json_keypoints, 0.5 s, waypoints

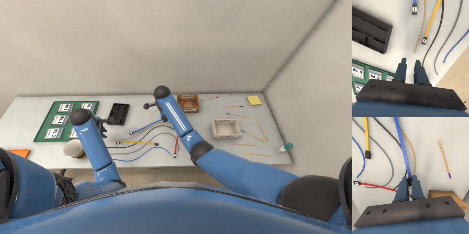R 518 72 872, -1 0 -100, 96 27 -1, 13. L 405 397 892, 12 7 -99, -98 -16 -13, 23. Base. Camera 98 1 1596, 51 1 -86, 2 -100 0
{"right": {"points": [518.7, 71.7, 992.4, 501.9, 67.7, 872.5, 534.0, 76.6, 872.3]}, "left": {"points": [390.8, 389.0, 1010.9, 384.2, 393.9, 889.2, 426.4, 400.8, 894.9]}, "base": [0.0, 0.0, 0.000]}

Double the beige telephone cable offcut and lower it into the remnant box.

{"right": {"points": [581.7, 90.0, 939.0, 572.6, 85.1, 819.0, 589.4, 96.0, 818.9]}, "left": {"points": [391.1, 389.2, 1011.5, 384.3, 393.7, 889.8, 426.5, 400.6, 895.4]}, "base": [0.0, -0.1, 0.000]}
